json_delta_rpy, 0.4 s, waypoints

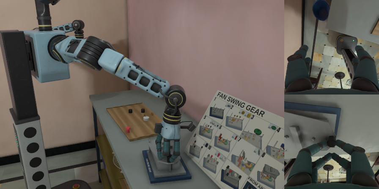R 226 -711 94, -14 5 -99, -35 -94 0, 15, tips 18 -16 130, 19 16 131, -19 5 126, -19 -4 127. L 342 333 298, 0 0 -100, 0 -100 0, 112, tips 19 66 131, 19 -66 131, -19 -66 131, -19 66 131. Base. Camera -240 -1246 555, 54 78 -31, 82 -57 -1

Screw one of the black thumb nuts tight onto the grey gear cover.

{"right": {"position": {"x": 0.7, "y": 0.8, "z": 1.0}, "rotation": {"roll": 0.0, "pitch": 0.1, "yaw": -7.0}, "grip": 0.01, "thumb": {"thumb_x": 0.9, "thumb_y": 28.2, "thumb_z": -15.1}, "index": {"index_x": -2.0, "index_y": -40.1, "index_z": -28.0}, "middle": {"middle_x": 0.0, "middle_y": -27.1, "middle_z": -20.0}, "ring": {"ring_x": 0.0, "ring_y": 28.0, "ring_z": -21.0}}, "left": {"position": {"x": -0.2, "y": 0.0, "z": 0.1}, "rotation": {"roll": 0.0, "pitch": -0.1, "yaw": 0.0}}, "base": {"forward": -0.1, "left": -0.2, "turn_left": 0.0}}
